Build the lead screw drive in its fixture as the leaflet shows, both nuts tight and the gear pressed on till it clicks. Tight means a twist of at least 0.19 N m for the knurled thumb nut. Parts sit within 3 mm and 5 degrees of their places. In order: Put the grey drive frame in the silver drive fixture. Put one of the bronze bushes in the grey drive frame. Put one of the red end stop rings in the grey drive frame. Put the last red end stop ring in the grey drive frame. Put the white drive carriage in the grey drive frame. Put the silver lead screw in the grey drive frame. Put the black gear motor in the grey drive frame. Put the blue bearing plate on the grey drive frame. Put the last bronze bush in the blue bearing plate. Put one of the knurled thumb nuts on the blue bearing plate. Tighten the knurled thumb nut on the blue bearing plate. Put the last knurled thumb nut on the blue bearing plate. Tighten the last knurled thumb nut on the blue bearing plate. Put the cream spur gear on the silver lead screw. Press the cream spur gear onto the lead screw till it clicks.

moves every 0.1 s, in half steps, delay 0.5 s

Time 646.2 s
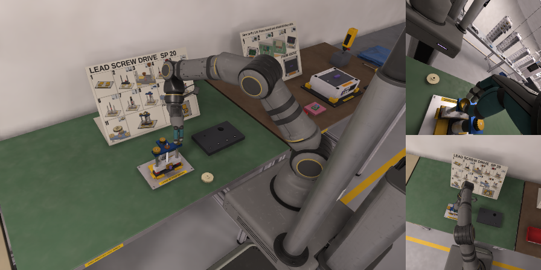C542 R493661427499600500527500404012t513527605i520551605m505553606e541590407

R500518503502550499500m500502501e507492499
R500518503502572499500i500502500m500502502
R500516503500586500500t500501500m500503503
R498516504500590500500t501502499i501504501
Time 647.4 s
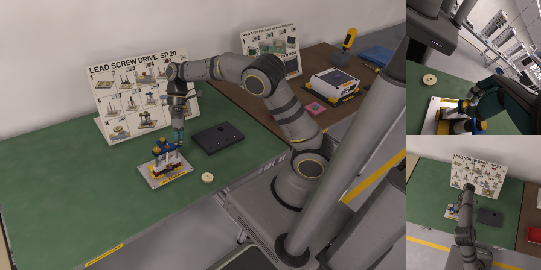C542 R493662426499600500490500401012t510527604i520553606m506551604e547583406

Rt505497502i499499500m500496499
R501514502t505496502m500496498
R501504502499490498500i499498500m500495498e490506497
R501492502499476498500t505496502i499498499m500495497
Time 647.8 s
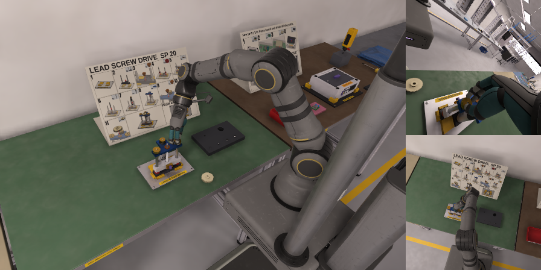C542 R493663427500600500462500408012t512530603i521553606m505556608e550581404

R501490504500448500500t506496502
R501490504498422501500t505496501m500497498
R501494504498402501500t500499500i500501500
R501498502499394498500t496501499m500500499
R501500502499390498500t496502499m500502500e451550503
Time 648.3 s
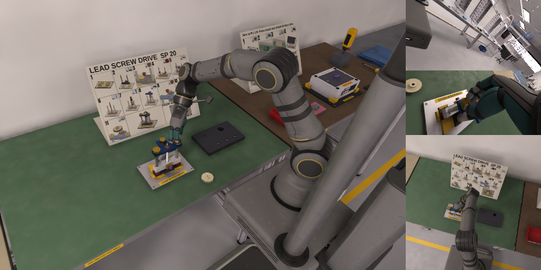C542 R493662427500600501464501407011t512529604i520552606m505553607e549581404

R500500500499394498500m500502501
R500506500500420500500
R500514500t499500500
R501520502500488500500
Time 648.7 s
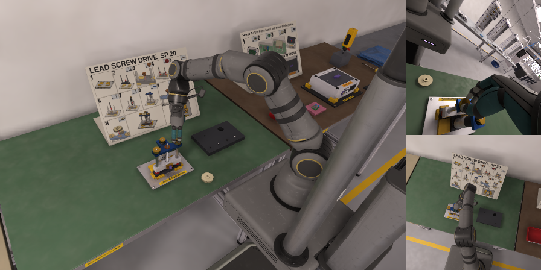C542 R493661427499600500506500400012t517525605i519551605m505550604e543587407

R501518502500510500500
R501518504500538500500m501501501
R501518504500562500500
R501516504502580499500i501501501
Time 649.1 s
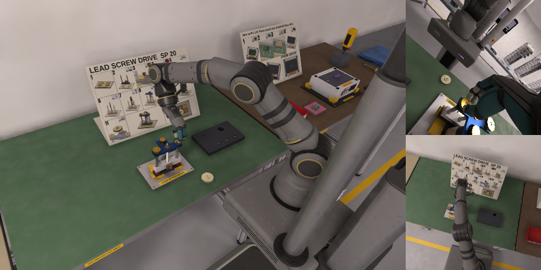C542 R492662427500600500556500417012t513527604i520551605m505552605e538593406

R501516504502588499500m500501503
R499516506500592497500t503501500e531468494
R499516506499592498500t505501500e533466489
R498516507499594498500t506501500m499502503e534464485
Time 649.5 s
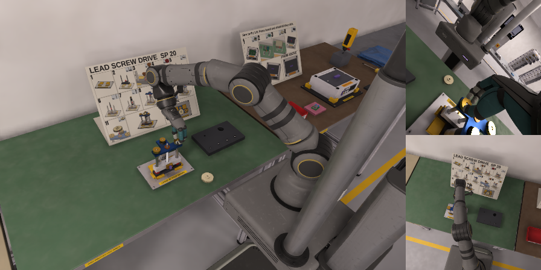C542 R493662427500600500551500414012t512527604i519551605m505551604e539592407

R498518507500590500500m499503504e538464483
R496518508502570499500t506501501
R496518508
Rt504498501i499499499
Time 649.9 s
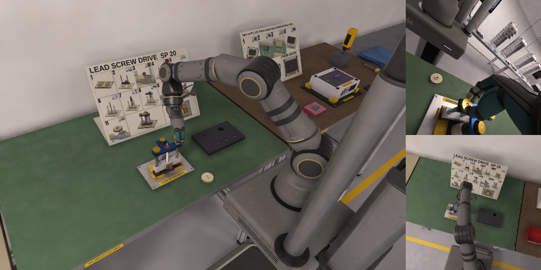C542 R493662426500600500508500400011t509527604i520552606m506550604e544586406

Rm500497499
Rt504496501i499498499m500496498
Rm500496498
R501516502497510500500t504496502m500496498
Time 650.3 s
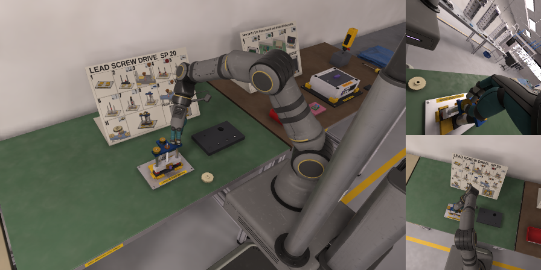C542 R493663427499600500465500406012t513530604i521553606m505555608e549581404

R501516504497524500500t504496502m500496498
R502516503497532500500t504496502m500495497
Rt504495502
R502516503499516498500i500499500
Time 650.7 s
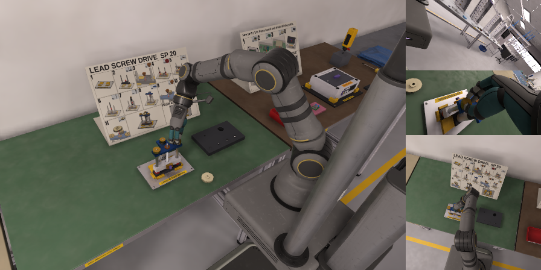C542 R493663427500600501461501408012t513529604i520552605m505554607e550581403

hold
Rt504494501
Rm500496498
hold
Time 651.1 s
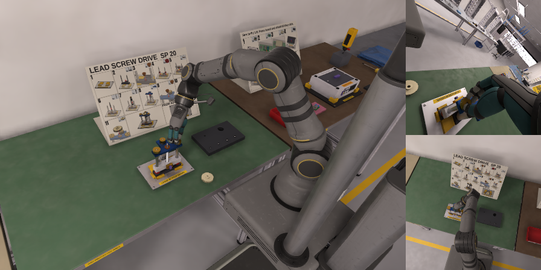C542 R492662427499600501451500413010t513529604i520551605m505553606e552579403

R504510505497494500500t504494502i500501501
R504502505499488498500
R504496505499486498500
R504490502m499496499
R510476500t503495501i500501500
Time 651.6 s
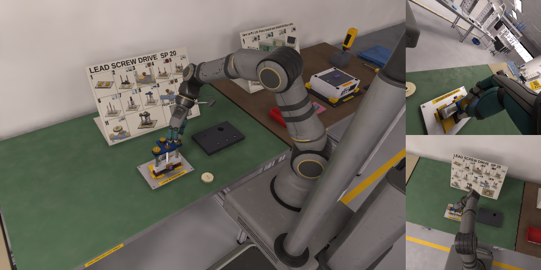C542 R492663427500600501449501414011t512528604i520550605m506552605e552579402

R519462498t501498500
R543472486498500501500t497503499m500502501
R568496474498498501500m501504501
R592534465497496500500t497497499i500506500m501510501
